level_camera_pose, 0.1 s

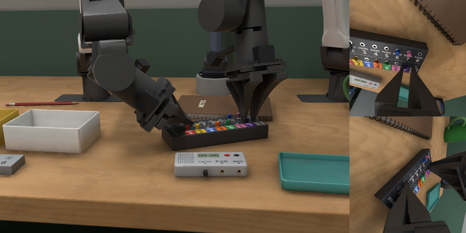R 20 228 698, 78 62 10, 62 -78 6, 0. L 128 223 706, 10 96 -25, 96 -2 29, 15. Camera 263, -1 30 95, 100 2 0
R505557425578562510562422506000 L532556426510596475596498529015

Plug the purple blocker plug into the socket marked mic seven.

R505557424 L532555426509596474596499529021
